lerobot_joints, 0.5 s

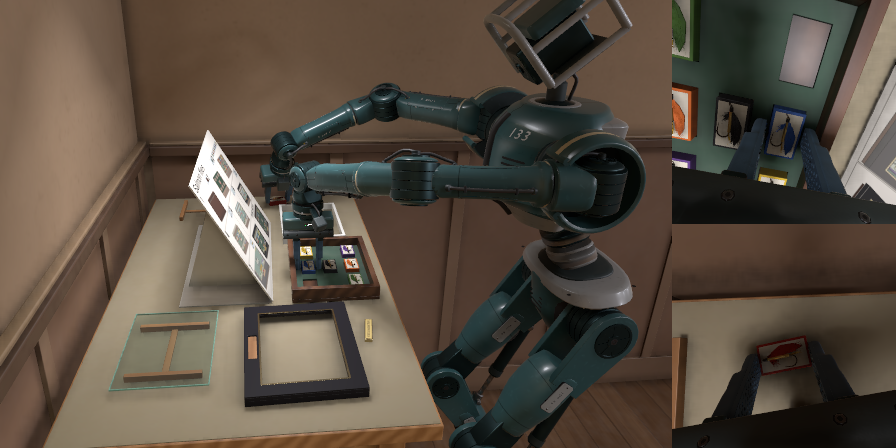R joints 95 44 -123 58 -101 69 99, 583 -503 22, 9 -46 -88, -98 -19 0, 49. L joints 91 -7 -109 52 -78 76 147, 527 -64 27, 0 1 -100, 100 -1 0, 36. Torso joints 351. Base. Camera 619 1137 648, -12 -91 -40, -99 12 2
{"right_j1.pos": 94.8, "right_j2.pos": 44.2, "right_j3.pos": -122.7, "right_j4.pos": 58.1, "right_j5.pos": -100.5, "right_j6.pos": 69.0, "right_j7.pos": 99.5, "right_grip.pos": 44, "left_j1.pos": 90.8, "left_j2.pos": -7.2, "left_j3.pos": -108.6, "left_j4.pos": 52.2, "left_j5.pos": -77.6, "left_j6.pos": 76.2, "left_j7.pos": 147.1, "left_grip.pos": 33, "t1.pos": 351.1, "forward.pos": 0.0, "left.pos": 0.0, "turn_left.pos": 0.0}

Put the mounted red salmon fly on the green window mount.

{"right_j1.pos": 103.7, "right_j2.pos": 46.8, "right_j3.pos": -124.0, "right_j4.pos": 68.4, "right_j5.pos": -100.9, "right_j6.pos": 73.9, "right_j7.pos": 99.3, "right_grip.pos": 35, "left_j1.pos": 96.3, "left_j2.pos": -0.3, "left_j3.pos": -106.2, "left_j4.pos": 61.6, "left_j5.pos": -76.5, "left_j6.pos": 79.2, "left_j7.pos": 139.8, "left_grip.pos": 33, "t1.pos": 351.5, "forward.pos": 0.0, "left.pos": -0.2, "turn_left.pos": 0.0}
